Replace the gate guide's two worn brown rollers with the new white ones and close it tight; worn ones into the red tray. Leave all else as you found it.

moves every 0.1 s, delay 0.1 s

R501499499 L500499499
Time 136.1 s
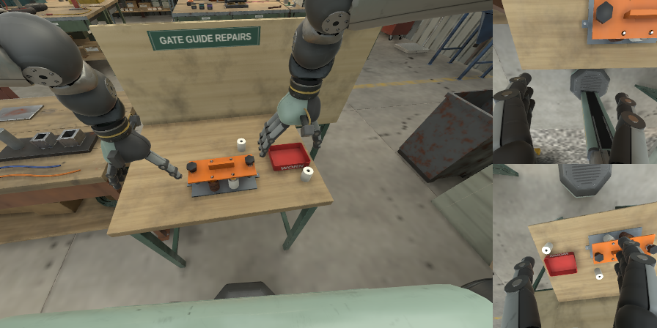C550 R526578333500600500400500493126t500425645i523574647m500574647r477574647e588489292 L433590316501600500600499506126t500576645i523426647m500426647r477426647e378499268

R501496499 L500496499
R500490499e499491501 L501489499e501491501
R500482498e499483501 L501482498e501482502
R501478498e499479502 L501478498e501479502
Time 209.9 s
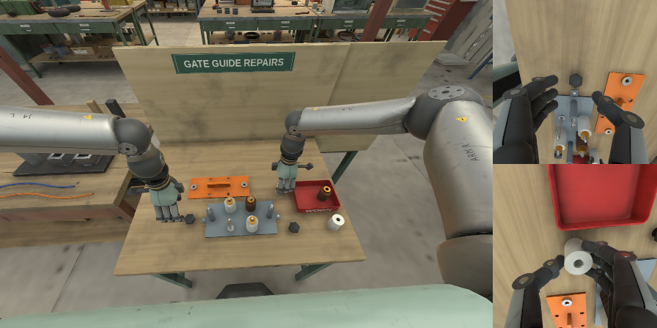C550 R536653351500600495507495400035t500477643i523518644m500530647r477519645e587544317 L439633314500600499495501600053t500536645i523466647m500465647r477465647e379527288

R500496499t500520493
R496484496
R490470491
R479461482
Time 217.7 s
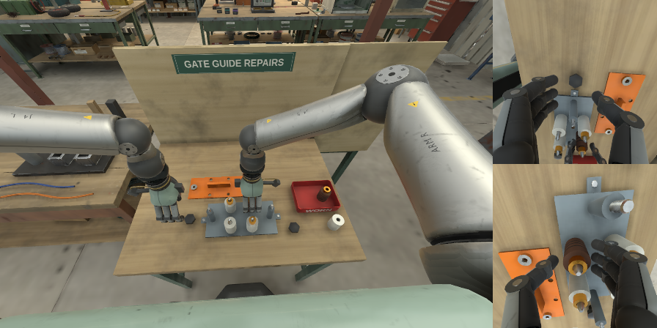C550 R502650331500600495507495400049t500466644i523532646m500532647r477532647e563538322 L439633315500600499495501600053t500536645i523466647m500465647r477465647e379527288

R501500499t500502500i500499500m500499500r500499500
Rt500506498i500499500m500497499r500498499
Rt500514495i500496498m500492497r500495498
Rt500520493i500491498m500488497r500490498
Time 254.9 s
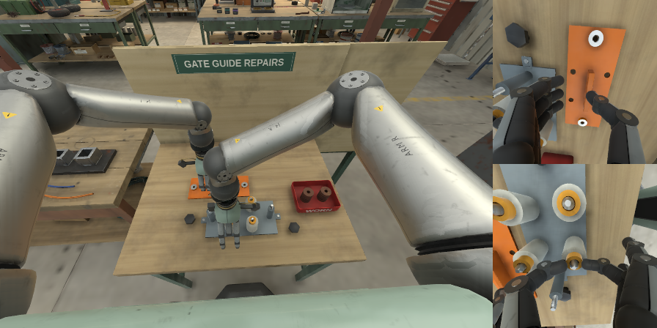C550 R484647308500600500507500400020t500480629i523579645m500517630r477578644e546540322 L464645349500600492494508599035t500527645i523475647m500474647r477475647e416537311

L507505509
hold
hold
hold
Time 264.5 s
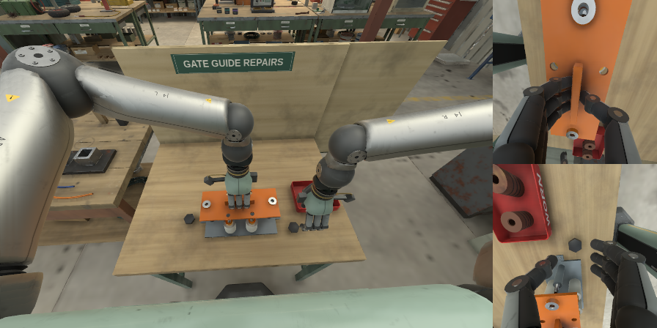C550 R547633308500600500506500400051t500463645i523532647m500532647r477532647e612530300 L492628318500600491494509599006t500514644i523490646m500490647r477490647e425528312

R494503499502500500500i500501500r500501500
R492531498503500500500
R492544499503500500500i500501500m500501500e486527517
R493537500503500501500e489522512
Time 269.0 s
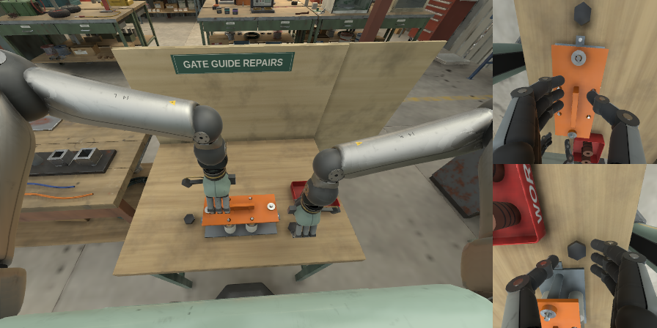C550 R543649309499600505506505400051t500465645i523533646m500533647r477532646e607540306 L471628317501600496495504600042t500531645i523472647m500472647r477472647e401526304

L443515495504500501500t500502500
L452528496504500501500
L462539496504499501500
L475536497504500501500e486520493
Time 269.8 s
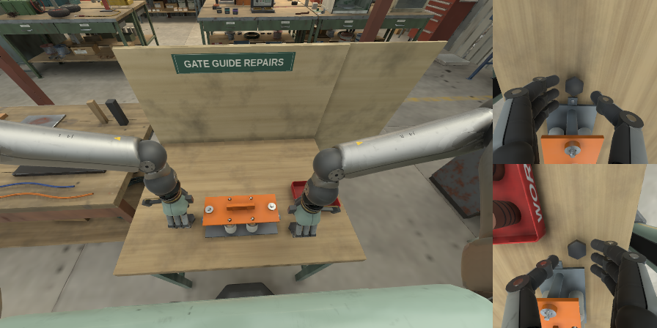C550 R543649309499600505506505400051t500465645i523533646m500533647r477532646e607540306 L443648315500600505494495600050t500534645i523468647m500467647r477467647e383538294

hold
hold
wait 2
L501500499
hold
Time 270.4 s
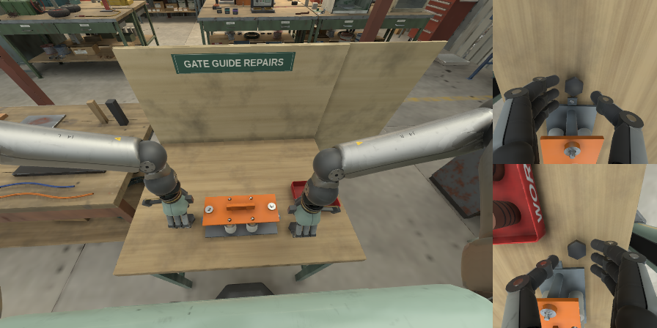C550 R543649309499600505506505400051t500465645i523533646m500533647r477532646e607540306 L443648316499600505494495600050t500534645i523468647m500467647r477467647e382538294

hold
hold
R499512499501501499500 L502512500500501500500
R498524499 L503523501
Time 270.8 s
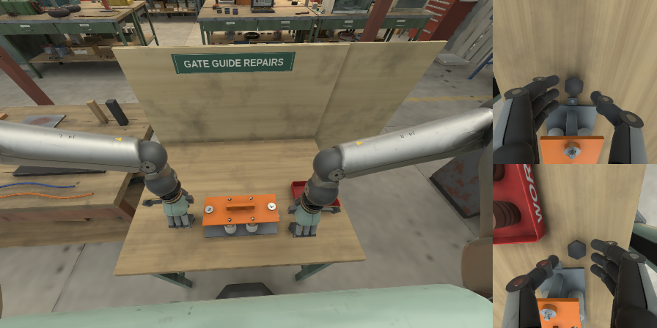C550 R543650309499600505506505400051t500465645i523533646m500533647r477532646e607540306 L443649316499600505494495600050t500534645i523468647m500467647r477467647e383538294

R498523499500501500500 L501522501500501500500
R499516499 L500515500
R500507498 L500507498
hold
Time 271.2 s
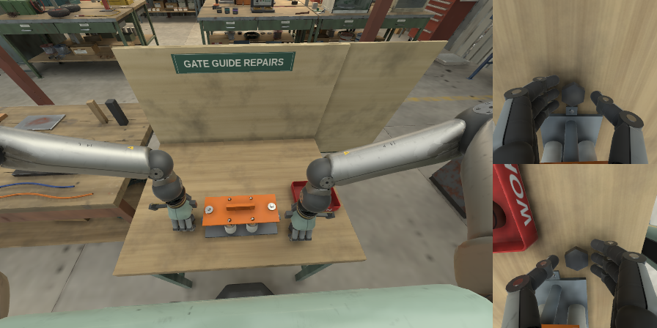C550 R543659309500600505505505400051t500465645i523533646m500533647r477532646e604546308 L444658316500600505496495600050t500534645i523468647m500467647r477467647e385544296

hold
hold
R500500500
hold
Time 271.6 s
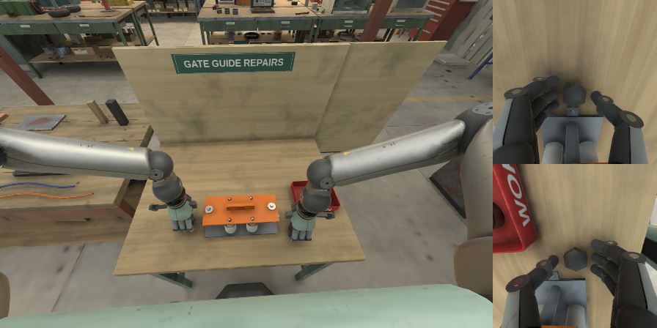C550 R543659309500600506505506400051t500465645i523533646m500533647r477532646e604547308 L443658316500600505496495600050t500534645i523468647m500467647r477467647e385545296

hold
hold
R500498499t500503500i500497500m500497500r500497500 L500500500t500497500i500504500m500504500r500504500
Rt500507500i500493500m500493500r500493500 Lt500493500i500507500m500508500r500508500
R500500500t500510500i500490500m500490500r500490500 Lt500490500i500510500m500511500r500511500
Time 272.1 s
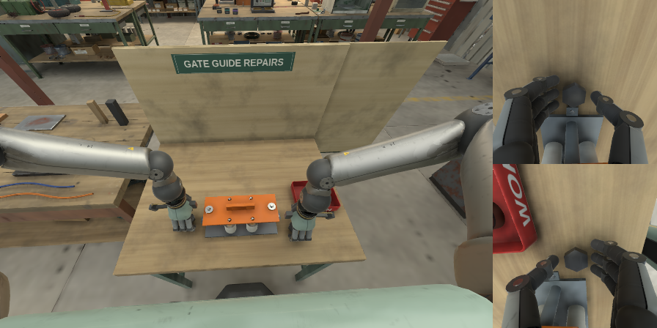C550 R543659309500600506505506400050t500465645i523533646m500533647r477532646e604547308 L443658316500600505496495600049t500534645i523468647m500468647r477468647e385545296

Rt500512500i500489500m500489500r500489500 Lt500488500i500511500m500511500r500511500
Rt500502500i500499500m500499500r500499500 Lt500495500i500505500m500506500r500506500
Rt500504498i500499499m500498499r500499499 Lt500501500i500505500m500501499r500505500
Rt500508497i500499499m500495498r500498499 Lt500496498i500501499m500505498r500501499
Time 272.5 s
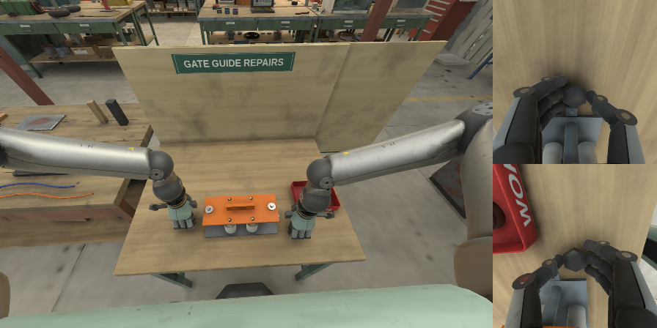C550 R543659309500600506505506400034t500474645i523522646m500525647r477522647e604547308 L444658316500600505496495600033t500526645i523479647m500475648r477479647e385545296

Rt500510497i500496499m500494498r500496499 Lt500491498i500502499m500507498r500503499
Rt500508498 Lt500487496i500503498m500508498r500504498
Rt500508498i500497499m500491498r500497499 Lt500489497m500509498
Ri500497500m500489498 Lt500490497i500503499m500511497r500503499
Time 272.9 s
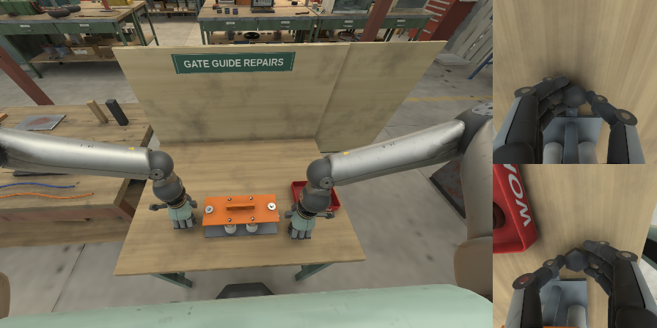C550 R543659309500600506505506400032t500477644i523521645m500527647r477520645e604547308 L444658316500600505496495600032t500525645i523482646m500475647r477483646e385545296

Rr500498500 Li500502500m500513497
R499497499500499500500m500488497r500498500 L500497499501499500500
R498485500500491500500r500497500 L501485499501492500500
R497472501500480500500 L503473499500482500500
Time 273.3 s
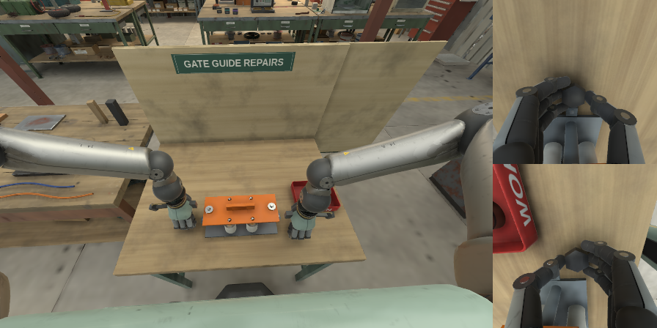C550 R543658309500600505505505400032t500477644i523518645m500527647r477519645e604546308 L443658316500600505495495600031t500524644i523484645m500474648r477484645e384544296

R495468502499466500500e501474498 L506469499500468499500e503485500
R493471503499454500500e498474499 L508471499499456499500e506486502
R491473504499448499500 L509474500499450499500e507489504
R491475504499447499500 L509476500499449499500e505492503
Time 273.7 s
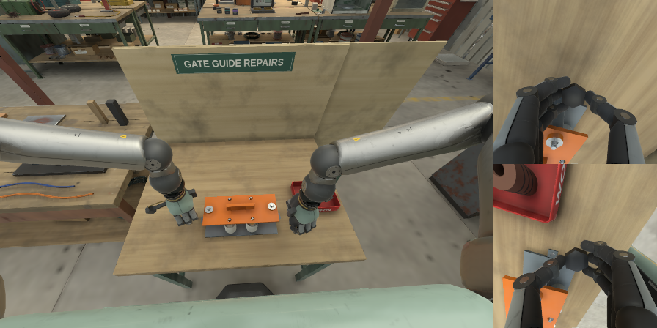C550 R540646310498600504551505414032t500477644i523518645m500526647r477518646e605537307 L446646316498600504452496587031t500524644i523484645m500474648r477484645e385538296

R491476504500446499500 L509477499500448499500e506493503
R490478504500446499500 L509478499500448500500e509486504
R489479505500448499500 L509479499500450499500e508482502
R486480506500446500500 L511481499500448499500e506487502
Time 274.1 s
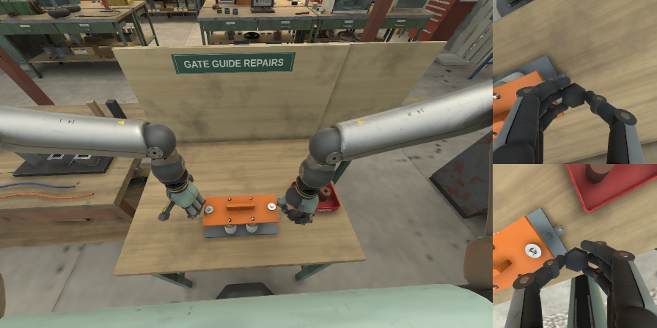C550 R536636312498600501597503478032t500477644i523518645m500526647r477518646e601527308 L450636316497600501404497529031t500524644i523484645m500474648r477484645e387534297

R483486508500446499500 L514486499501448499500e512486505
R481493509500448499500 L517491499501450499500e514489507
R479497510501448500500 L520494499501450499500e515498509
R478499510501448500500 L522497499501450499500e514505510
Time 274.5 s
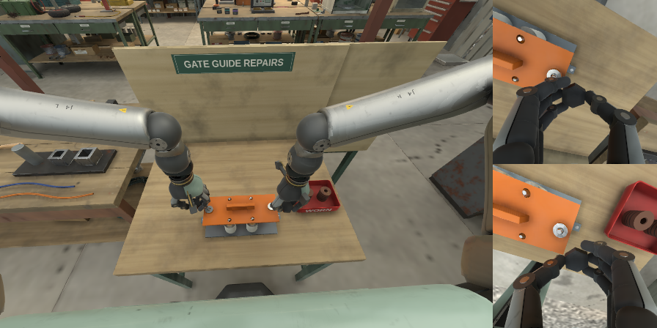C550 R529630316499600499584501555032t500477644i523518645m500526647r477518646e593521310 L455630316499600500411499454031t500524644i523484645m500474648r477484645e392528299

R481500508501456500500 L519500498501458499500e513507509
R485501506501465500500 L515501498501467499500e510506507
R493501502501480500500 L509500499501481499500
R498500499
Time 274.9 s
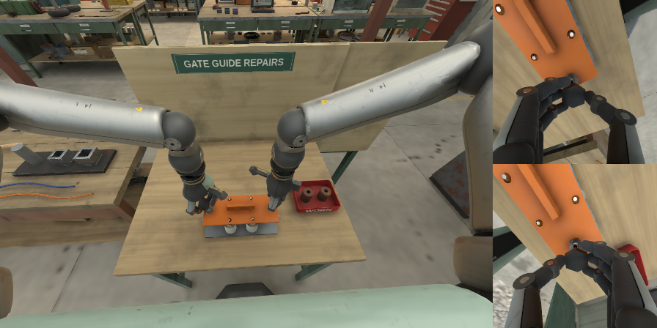C550 R521630320500600500531500595032t500477644i523518645m500526647r477518646e583518313 L464629316500600500456500410031t500524644i523484645m500474648r477484645e398529303

R500499499 L500500498500499500500
hold
L500499499
hold
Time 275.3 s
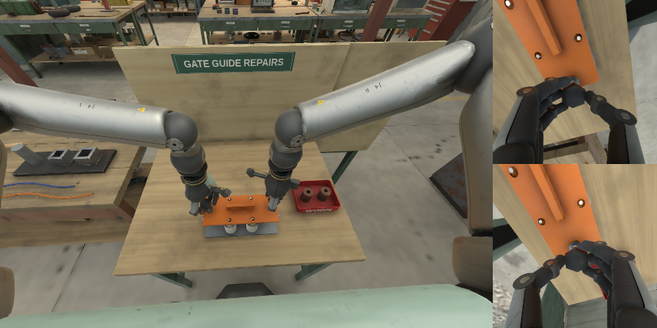C550 R520630320500600500526500597032t500477644i523518645m500526647r477518646e582518314 L464630316500600500462500408031t500524644i523484645m500474648r477484645e398530303

hold
hold
R500501499500493500500 L501501499500493500500
R499502498500486500500 L502503499500485500500
R499502498500483500500 L503503500500482500500
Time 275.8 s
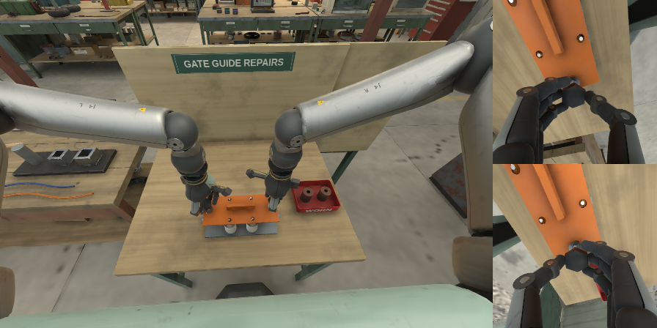C550 R520631320500600500519500598032t500477644i523518645m500526647r477518646e582518314 L465630316500600500469500405031t500524644i523484645m500474648r477484645e398530303

R498503498500483500500e488488499 L503502500501483500500e500514503
R499503499500486500500e474469495 L502503499501485500500e496531502
R500503499e478475495 L500504498500492500500
R500503499 L498505498500498500500
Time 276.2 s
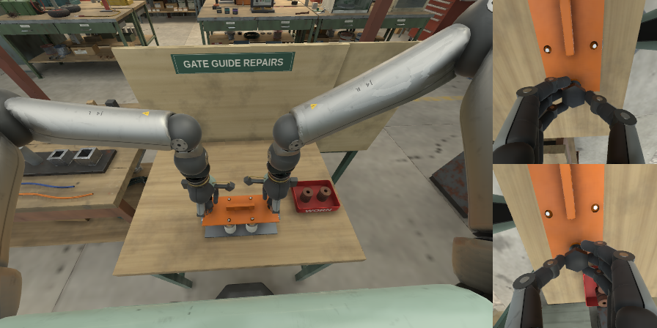C550 R520633320500600500497500600032t500477644i523518645m500526647r477518646e576512313 L466632316500600500492500400031t500524644i523484645m500474648r477484645e397538304

R501504499500500500500 L500504499e503499501
R502503499500501500500 L501502499500501500500e502495500
R502501499500504500500 L501501499500504500500t500492498m500514496e501493500
R501500499500508500500 L500501499500508500500e504494501
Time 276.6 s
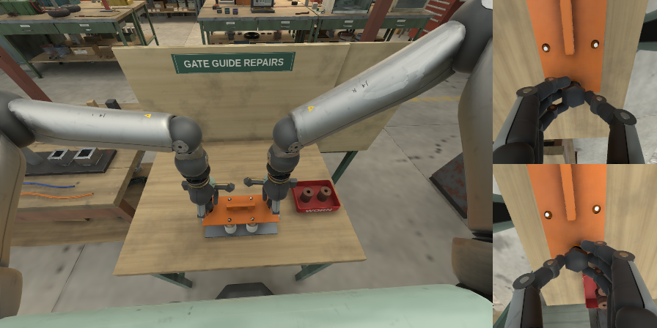C550 R520633320500600500498500600032t500477644i523518645m500526646r477518646e574510313 L465633316500600500491500400031t500523644i523484645m500474648r477484645e397538304

R501501499500514500500 L500501499500515500500
R501501499500525500500 L500501499500525500500
R500501499500541500500 L500501500500541500500
R500501499500553500500e511520505 L500501500499553500500e503493499
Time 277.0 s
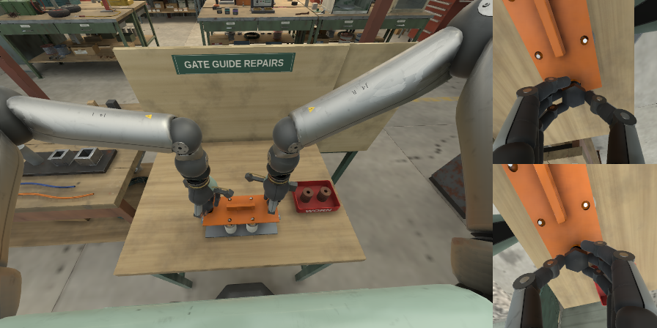C550 R520635321500600500528500596032t500477644i523518645m500526647r477518646e575512314 L466634316500600500461501408031t500524644i523484645m500475648r477484645e398537305

R500501499500556500500t500507499i500499500m500487497r500498499 L500500500499556501500
R500500499499557500500 L500500501500558500500
R500500499499559500500 L500501501500559500500e502493500
R500501499500558500500 L500501501500558500500
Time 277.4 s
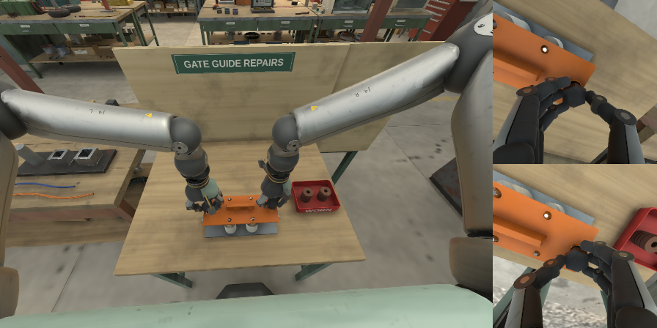C550 R519634321499600500590500543032t500477644i523517645m500526647r477517645e579518315 L465634316500600500405500468031t500524645i523484645m500475647r477485645e399534304

R500501499500558500500 L501500502500558500500
R500501499499557500500 L501500502499558500500r500499500e506492501
R499501499499557500500 L502500502499558500500m500512496r500501500
R499501499499558500500 L503500502500558499500e506491500
